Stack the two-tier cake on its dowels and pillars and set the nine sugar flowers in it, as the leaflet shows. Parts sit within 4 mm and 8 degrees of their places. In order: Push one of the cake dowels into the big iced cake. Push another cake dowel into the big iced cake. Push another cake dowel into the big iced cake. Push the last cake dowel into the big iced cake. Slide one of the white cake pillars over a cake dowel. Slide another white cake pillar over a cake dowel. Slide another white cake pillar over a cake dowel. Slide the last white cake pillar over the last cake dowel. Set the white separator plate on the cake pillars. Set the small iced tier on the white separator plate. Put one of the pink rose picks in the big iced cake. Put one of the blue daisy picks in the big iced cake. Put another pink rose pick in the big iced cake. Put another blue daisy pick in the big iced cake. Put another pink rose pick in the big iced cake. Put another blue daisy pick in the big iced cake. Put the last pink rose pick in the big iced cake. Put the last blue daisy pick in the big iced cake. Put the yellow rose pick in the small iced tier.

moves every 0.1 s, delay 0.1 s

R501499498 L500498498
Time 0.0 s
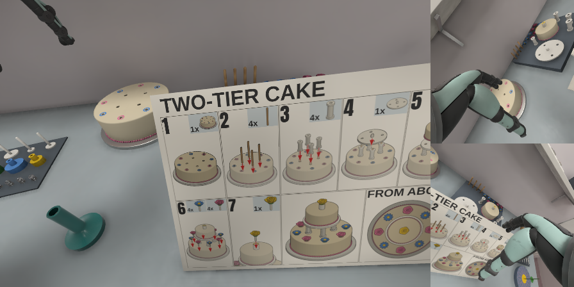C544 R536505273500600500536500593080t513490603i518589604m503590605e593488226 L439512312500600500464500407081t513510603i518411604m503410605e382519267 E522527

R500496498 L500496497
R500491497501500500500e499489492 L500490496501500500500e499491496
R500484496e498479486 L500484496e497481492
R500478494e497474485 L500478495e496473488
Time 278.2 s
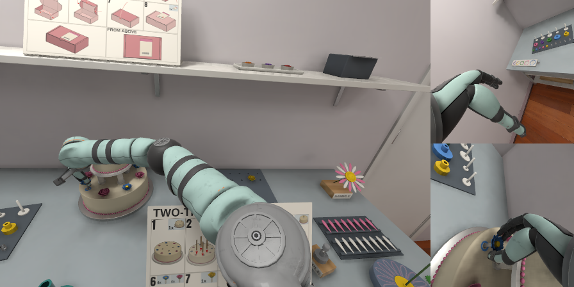C529 R392621376512598518416500555032t513517605i520563605m506561606e478563339 L380526178500600500591500459081t513510603i518411604m503410605e451508119 E434527

R502512501
R502509500
Rt499503499
hold
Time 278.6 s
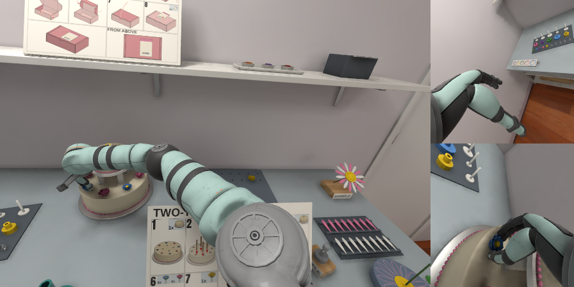C529 R392626377512598518416500555032t513517605i520563605m506560606e477566338 L380526178500600500591500459081t513510603i518411604m503410605e451508119 E434527

Rm500498499
hold
hold
Ri500499500m500498500
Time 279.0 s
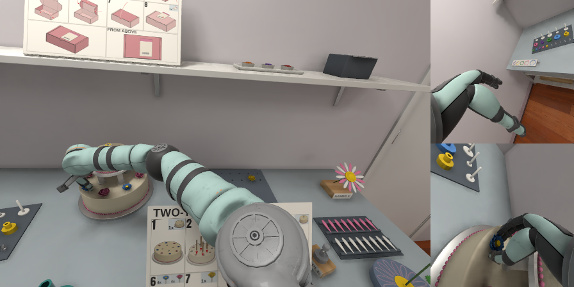C529 R392627377512598518416500555030t512518604i520563605m505560605e477566338 L380526178500600500591500459081t513510603i518411604m503410605e451508119 E434527

R502499500
hold
hold
Rt500501500
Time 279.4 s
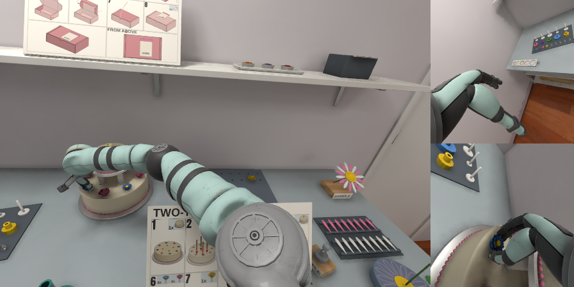C529 R392627377511598518416500555030t512518604i520563605m506560606e477566338 L380526178500600500591500459081t513510603i518411604m503410605e451508119 E434527

Rm500499500
Rt500499500i500501500m500501500
Rt500499500i500502500m500502500
Rt500498500i500503500m500502500
Rt500497500i500504500m500503500
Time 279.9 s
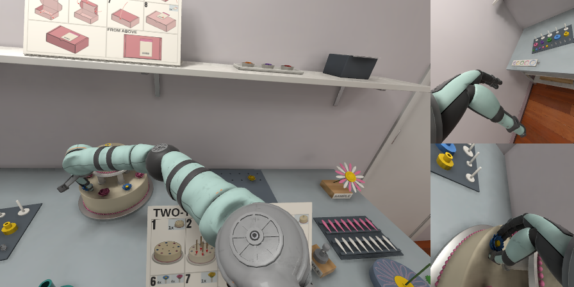C529 R392627377511598518416500555032t512517604i520563605m506561606e477566338 L380526178500600500591500459081t513510603i518411604m503410605e451508119 E434527

R501499500t500494500i500507500m500507500
Rt500494500i500508500m500507499
Rt500495500i500508500
Ri501506501m500502500
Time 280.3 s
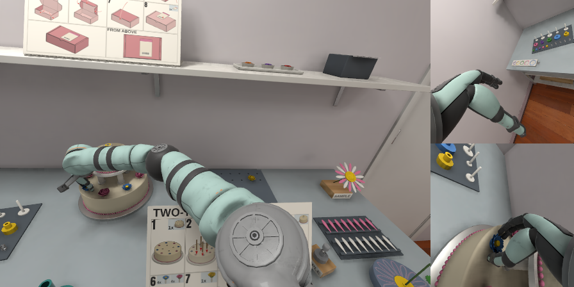C529 R392627377511598518416500555043t512513604i520569605m506567606e477566338 L380526178500600500591500459081t513510603i518411604m503410605e451508119 E434527

R502497500
R502485500
R502471498500501500500i500498500e502483503
R506463492499505501500i500495500e507476507
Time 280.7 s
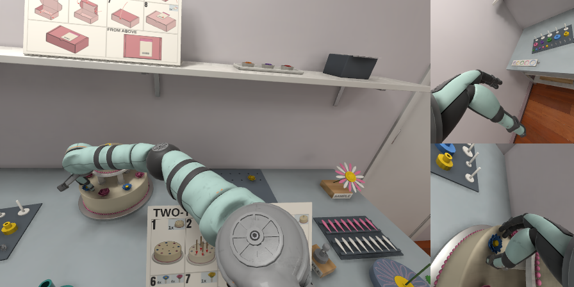C529 R393624377512598518416500555049t512510604i520575606m506569605e478565339 L380526178500600500591500459081t513510603i518411604m503410605e451508119 E434527

R512460485499510501500i500495500
R517458479499513500500
R522457477498514500500
R531462482498515501500
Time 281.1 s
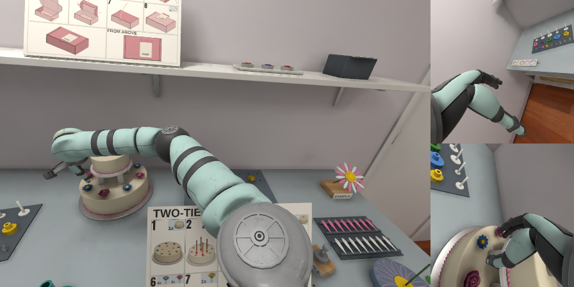C529 R396608371512598516424499565047t512510604i520570606m506569605e483554343 L380527178500600500591500459081t513510603i518411604m503410605e451508119 E434527

R541468489499515501500
R548479499499515500500
R552489508498515500500
R553494513498515501500
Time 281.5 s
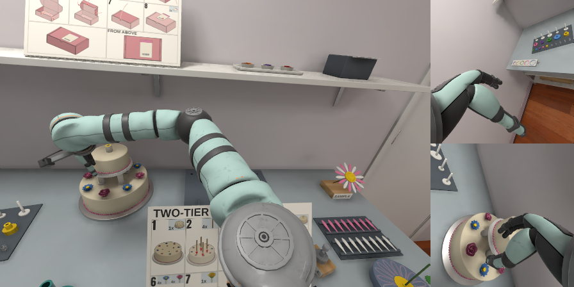C529 R416595367513599511442499582047t512510604i520570606m506569605e501543350 L380527178500600500591500459081t513510603i518411604m503410605e451508119 E434527

R553498516498515501500
R553500517498515501500
R552502517499515500500
R552503517499515500500
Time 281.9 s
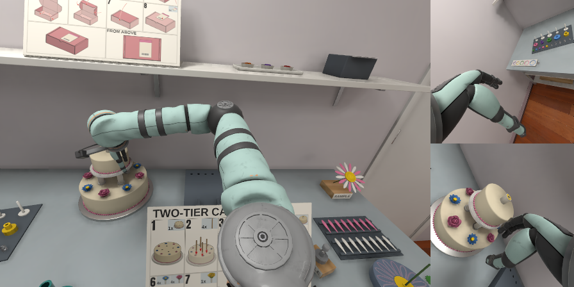C529 R436594372512599506459500591047t512510604i520570606m506569605e515540352 L380527178500600500591500459081t513510603i518411604m503410605e451508119 E434527

R552505518499515501500
R551506519500515501500
R550507520500515501500
R549508520499514501500
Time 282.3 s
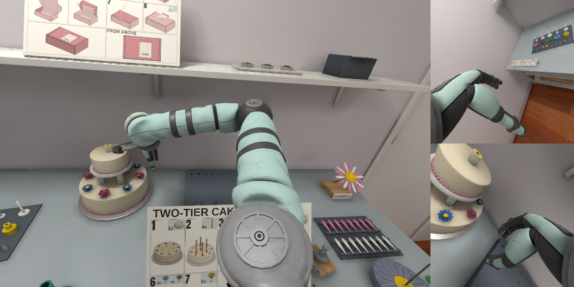C529 R458597380512599503481500598047t512510604i520570606m506569605e531538351 L380527178500600500591500459081t513510603i518411604m503410605e450508119 E434527

R549509520499514501500
R550509520500515501500
R550508520501515501500
R549508520500515501500
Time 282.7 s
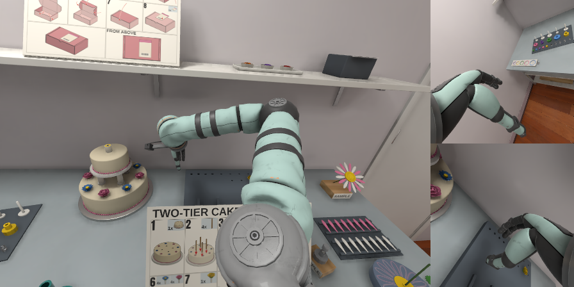C529 R480602389509600499504501600047t512510604i520570606m506569605e545535347 L380527178500600500591500459081t513510603i518411604m503410605e450508119 E434527

R549509520500514501500
R549509519501514501500
R549508519501515501500
R549508519501515502500
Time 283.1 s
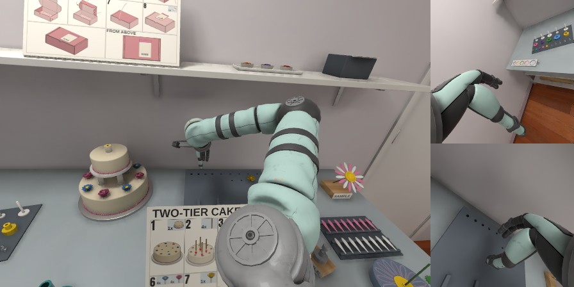C529 R502606398507600498526500597047t512510604i520570606m506569605e553532343 L379527178500600500591500459081t513510603i518411604m503410605e450508119 E434527

R549508519501514502500e511500494
R549509519501514501500
R549509519501514501500
R550508520501515501500
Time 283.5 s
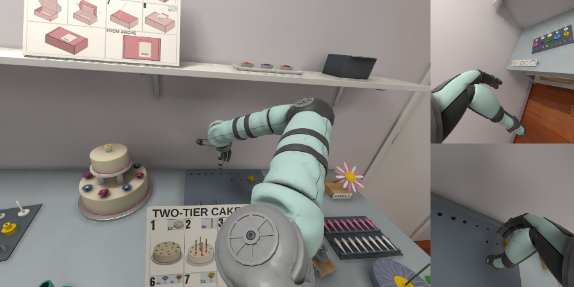C529 R523611407504600497546501589047t512510604i520570606m506569605e558532340 L379527178500600500591500459081t513510603i518411604m503410605e450508119 E434527

R549508519501515501500
R548509519501514501500
R547511518502514501500
R540516515502513500500
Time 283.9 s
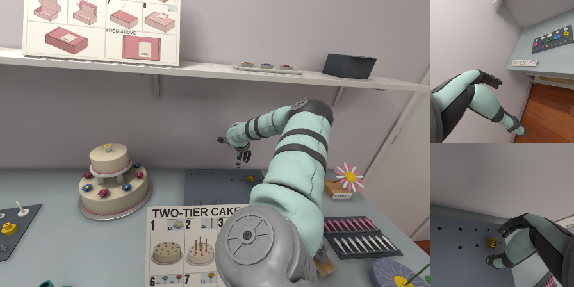C529 R545615416501600498565501576047t512510604i520570606m506569605e557532341 L379527178500600500591500459081t513510603i518411604m503410605e450508119 E434527

R531521512501512500500
R517524506501509500500
R504523501501505500500
R500513499
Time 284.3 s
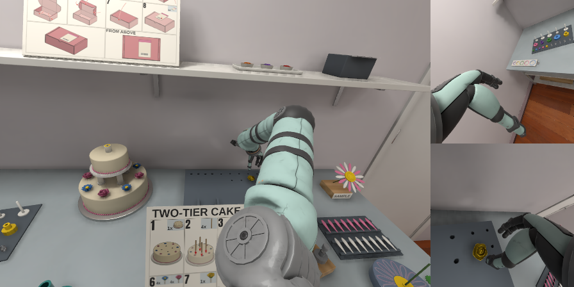C529 R559625421500600499578501563047t512510604i520570606m506569605e551538346 L379527178500600500591500459081t513510603i518411604m503410605e450508119 E434527

R500503498
hold
hold
hold
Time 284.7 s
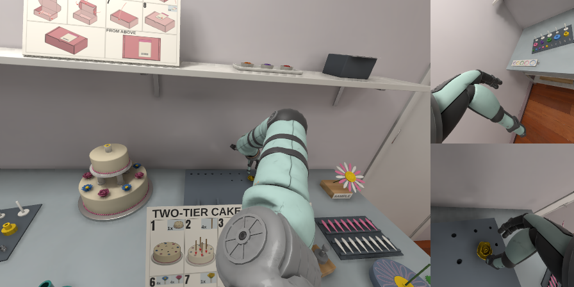C529 R559629421500600499579500562047t512510604i520570606m506569605e549540347 L379527178500600500591500459081t513510603i518411604m503410605e450508119 E434527

hold
R499498499
hold
R499498499
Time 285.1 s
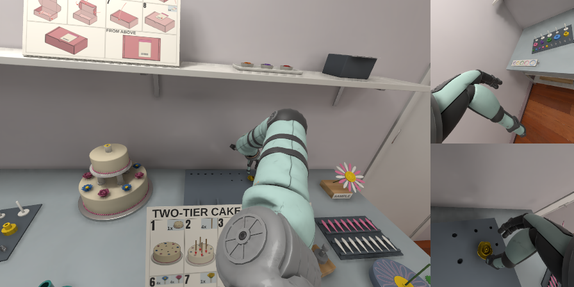C529 R558629421500600499579500562047t512510604i520570606m506569605e549541347 L379527178500600500591500459081t513510603i518411604m503410605e450508119 E434527

hold
hold
hold
R501505498
R502512497501500500500
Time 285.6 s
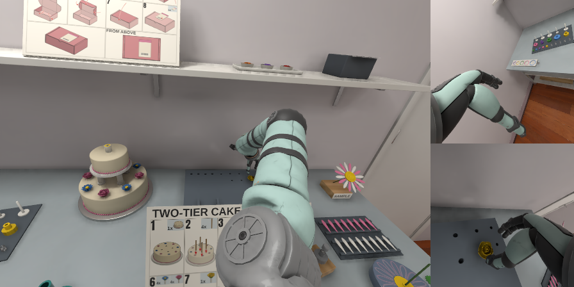C529 R558629421500600499579500562047t512510604i520570606m506569605e549541347 L379527178500600500591500459081t513510603i518411604m503410605e450508119 E434527

R502516498
R501518498
R500515499
R500510499
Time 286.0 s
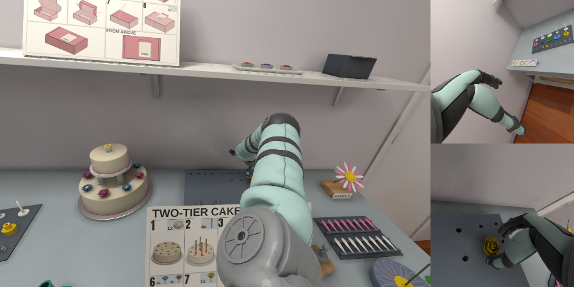C529 R558636421500600500579500562047t512510604i520570606m506569605e546545349 L379527178500600500591500459081t513510603i518411604m503410605e450508119 E434527

R501504499
hold
hold
hold
hold
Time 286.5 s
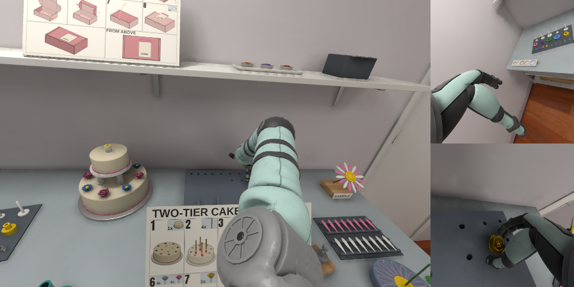C529 R558640421500600500579500562047t512510604i520570606m506569605e545547350 L379527178500600500591500459081t513510603i518411604m503410605e450508119 E434527

Rt500505501i500495500m500495500
hold
Rt500505500i500495500m500495500
Rt500504500i500495500m500494500
Rt500505500i500494500m500495500
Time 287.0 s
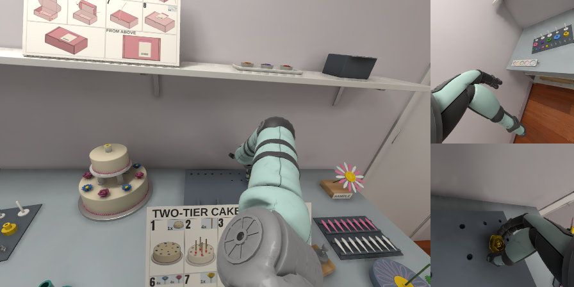C529 R558640421500600500579500562038t512514605i520565606m506565606e545547350 L379527178500600500591500459081t513510603i518411604m503410605e450508119 E434527

Rt500504500i500494500m500494500
Rt500505500i500494500m500494500
Rt500502499i499498499m500499499
Rt500503499
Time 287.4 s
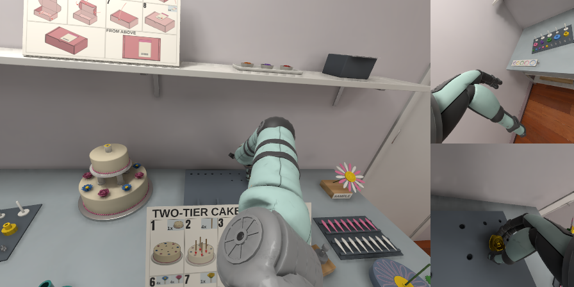C529 R558640421500600500579500562029t512517605i521559606m506559606e545547350 L379527178500600500591500459081t513510603i518411604m503410605e450508119 E434527

Rm500500499
R500490498t501504500i500499500
R500477498
R501467499
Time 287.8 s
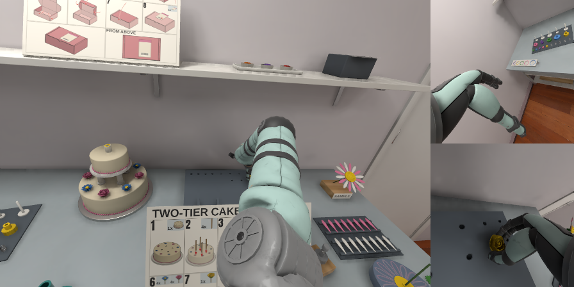C529 R558637421500600500579500562030t513517605i520560605m506560605e547544349 L379527178500600500591500459081t513510603i518411604m503410605e450507119 E434527

R501461499500498500500
R499457498500496500500
R495452496501493499500
R484455493501492499500e523482482
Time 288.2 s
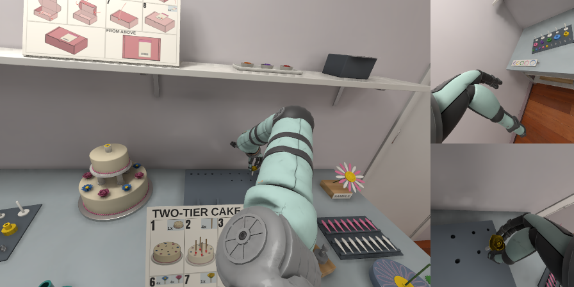C529 R558620421501600501576499565029t513518605i520560605m506560605e555534342 L379527178500600500591500459081t513510603i518411604m503410605e450507119 E434527

R470463488500491500500
R459472483500491500500t499503499
R454480481501491499500
R451485481501491499500
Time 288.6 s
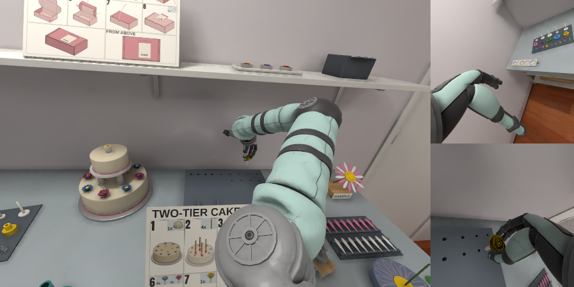C529 R546606417501600502567498574029t513518605i520560605m506560605e560531338 L379527178500600500591500459081t513510603i518411604m503410605e450508120 E434527

R450487481500491500500
R451488481500491500500
R451488481501491500500
R451487480501492500500
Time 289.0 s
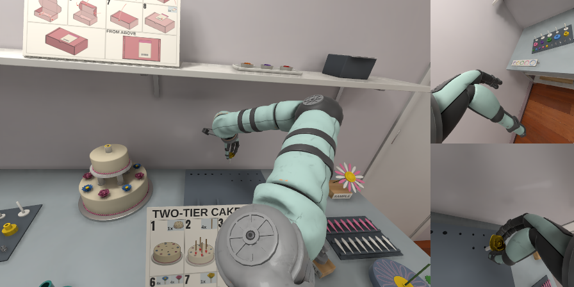C529 R524601409502600504556496582029t512518604i520560605m506560605e560530338 L379527178500600500591500459081t513510603i518411604m503410605e450508119 E434527

R452487480500492499500
R451487481500491499500
R451487483501491500500
R451487484501491500500
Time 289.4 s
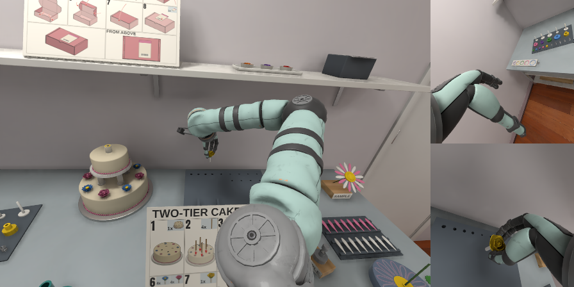C529 R502595401503600505545494589029t512518604i520560605m506560605e553532343 L379527178500600500591500459081t513510603i518411604m503410605e450508119 E434527

R451486487501491500500
R450486491501491500500
R449487494501491500500
R448487496501491500500
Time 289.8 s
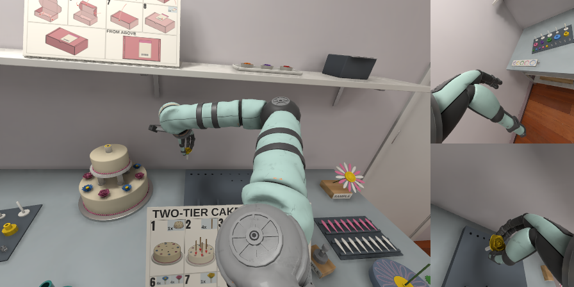C529 R480590396503600507532492594029t512518604i520560605m506560605e542535348 L379527178500600500591500459081t513510603i518411604m503410605e450508119 E434527

R449487498501491501500e460504507
R449487499501491501500
R449486499502491500500
R449486500502491500500
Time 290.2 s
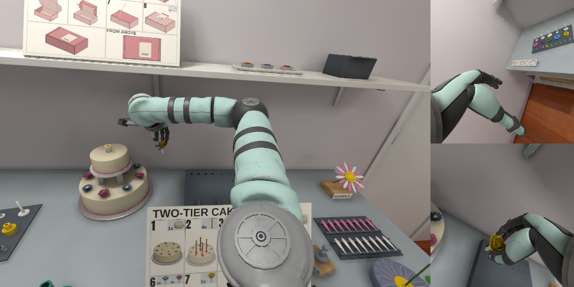C529 R456585395502600508519491598029t512518604i520560605m506560605e524538352 L380527178500600500591500459081t513510603i518411604m503410605e450508119 E434527

R450487500502491501500t501503500
R450487500502491501500
R449487500502491501500
R451487500502491501500
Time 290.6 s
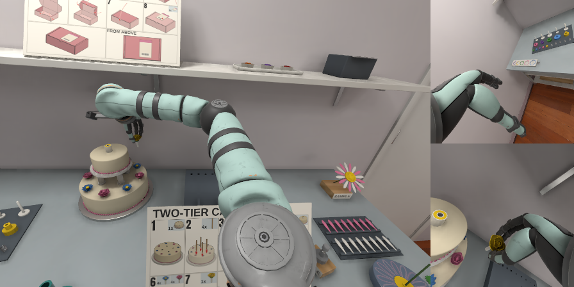C529 R433579395501599510506490599029t512518605i520560605m506560605e505540351 L380527178500600500591500459081t513510603i518411604m503410605e451508119 E434527

R455488500502492501500
R463491500502493501500
R474497500502495501500
R485500501501497501500
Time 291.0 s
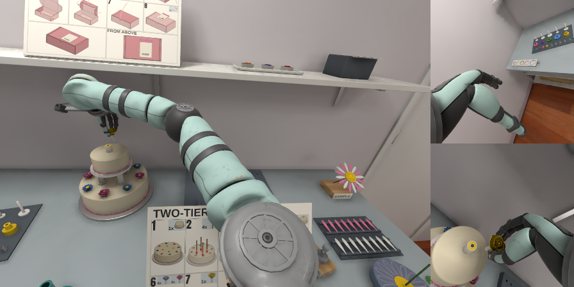C529 R413575395500599512494488599029t513518605i520560605m506560605e486542344 L380527178500600500591500459081t513510603i518411604m503410605e451508119 E434527

hold
hold
hold
R502499500501500500500
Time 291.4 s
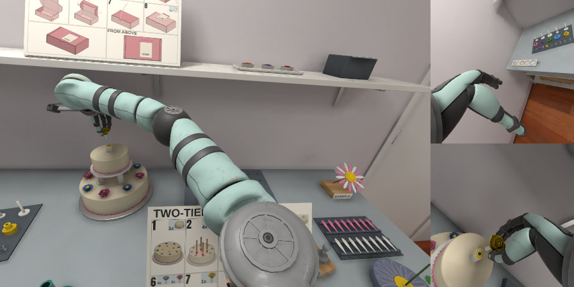C529 R409575396499599512491488599029t513518605i520560605m506560605e482543342 L380527178500600500591500459081t513510603i518411604m503410605e451508119 E434527

hold
R501498499
R501500497
R501505494
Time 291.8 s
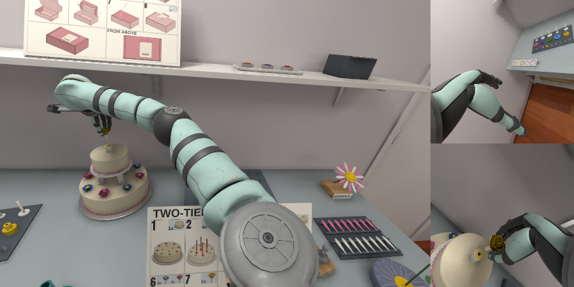C529 R409575396499599513491487599029t513518605i520560605m506560605e482543342 L380527178500600500591500459081t513510603i518411604m503410605e451508119 E434527

R501508495
R501507497
R501506499
R501506500499500500500
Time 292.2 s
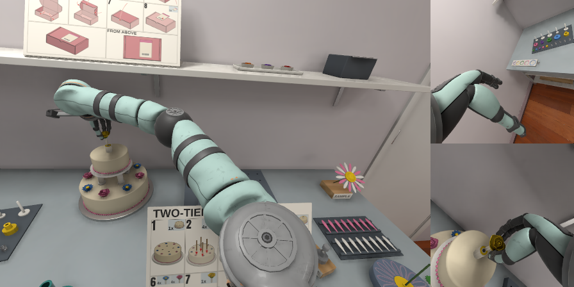C529 R408579394499599513491487599029t513518605i520560605m506560605e483544342 L380527178500600500591500459081t513510603i518411604m503410605e451508119 E434527

R501508501497500500500
R502511503494500501500
R502513504492500501500
R502512503493500501500
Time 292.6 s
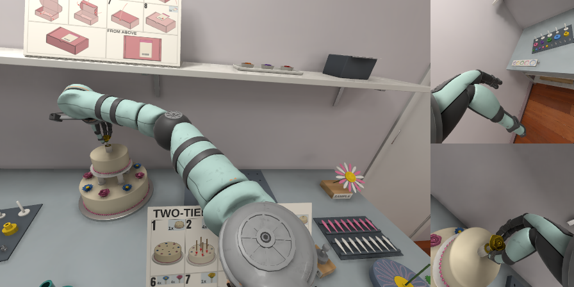C529 R408583395499600508491491599029t513518605i520560605m506560605e482546342 L380527178500600500591500459081t513510603i518411604m503410605e451508119 E434527

R502509501496500500500
R501503500498500500500
hold
Ri500498500m500498500
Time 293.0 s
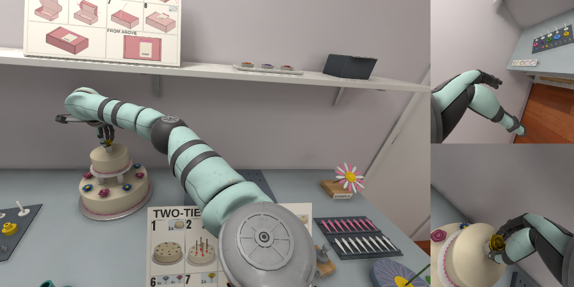C529 R409588396498600501491499600028t513518605i520560605m506559605e480549341 L380527178500600500591500459081t513510603i518411604m503410605e451508119 E434527

hold
hold
R502498499
R503498499
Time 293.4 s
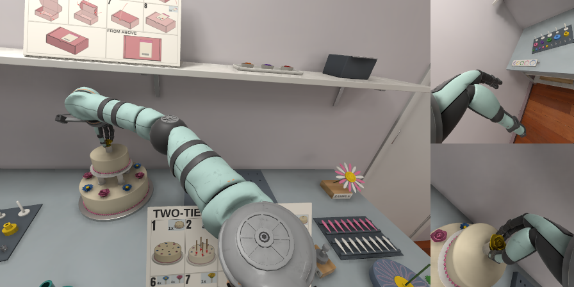C529 R408588396498600501491499600028t513519605i520559606m506559605e480549341 L380527178500600500591500459081t513510603i518411604m503410605e451508119 E434527

hold
hold
hold
Rt500501500i500499500m500499500
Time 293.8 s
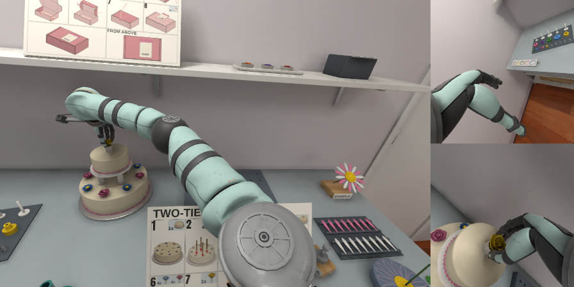C529 R409588396498600501491499600028t513519605i520559606m506559605e481548341 L380527178500600500591500459081t513510603i518411604m503410605e451508119 E434527

Rt500501500i500500501m500499500
Rt500499500i500501500m500501500
Rt500498500i500502500m500502500
Rt500497500i500503499m500503500
Rt500497500i500504500m500504500
Rt500492500i500508500m500509500
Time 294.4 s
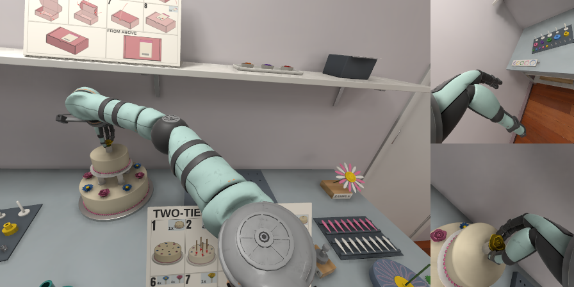C529 R409588396498600501491499600032t513516605i520562606m506561606e481548342 L380527178500600500591500459081t513510603i518411604m503410605e451508119 E434527

hold
Rt500495500
hold
hold
hold
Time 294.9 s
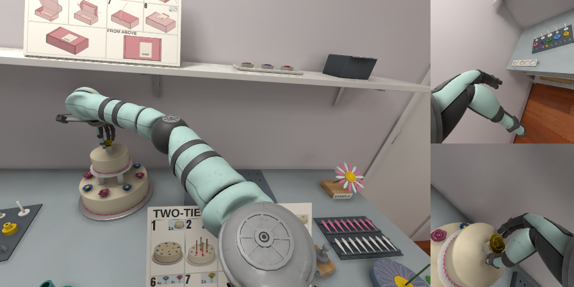C529 R409588396498600501491499600047t512510605i520569606m506569606e481548341 L380527178500600500591500459081t513510603i518411604m503410605e451508119 E434527

R503493499
R506483498500499500500
R517481497501496500500e522489512
R534489494502492500500e548489523
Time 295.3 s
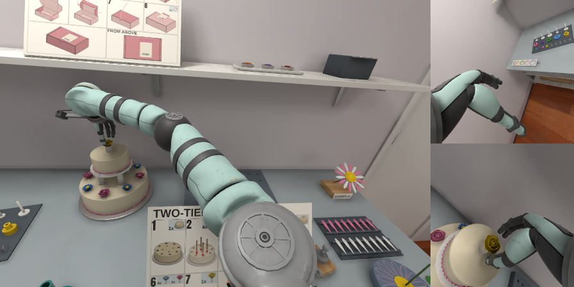C529 R411583395498600501490499599047t512509605i520569606m506569606e482547342 L380527178500600500591500459081t513510603i518411604m503410605e451508119 E434527

R547497495503490500500e560492525
R552501499503490500500e563493518
R552503505502489500500
R549501512502489501500
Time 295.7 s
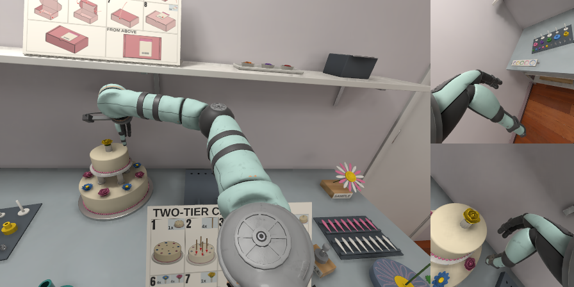C529 R430582394497600506475493597047t512509605i520569606m506569606e507543351 L380526178500600500591500459081t513510603i518411604m503410605e450508119 E434527

R547504518502489500500
R545503524502489500500
R543503526503489501500
R541503526503490501500
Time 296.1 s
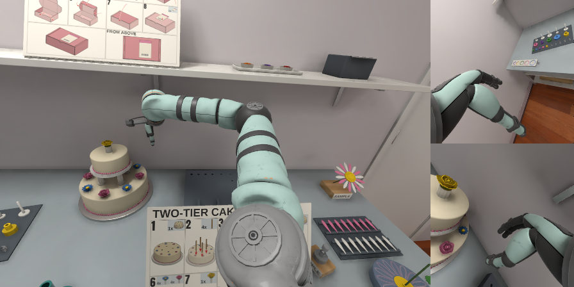C529 R450585404495599510459489591047t512509605i520569606m506569606e530540352 L379527178500600500591500459081t513510603i518411604m503410605e450508119 E434527

R537502523502491501500
R531502519502492501500
R521501513502494501500
R510499505
